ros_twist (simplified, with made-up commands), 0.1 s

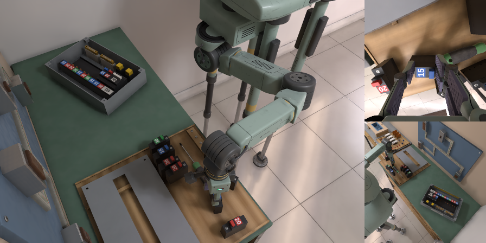R 527 422 86, 0 0 -100, -40 -92 0, 39. Base. Camera 792 680 923, -32 -51 -80, -84 54 -1

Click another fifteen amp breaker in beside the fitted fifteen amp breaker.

twist: {linear: {x: 0.005, y: 0.009, z: 0.019}, angular: {x: 0.00, y: 0.00, z: 0.00}}
gripper: {position: 0.030}
cmd_vel: {linear: {x: 0.000, y: 0.000}, angular: {z: 0.00}}
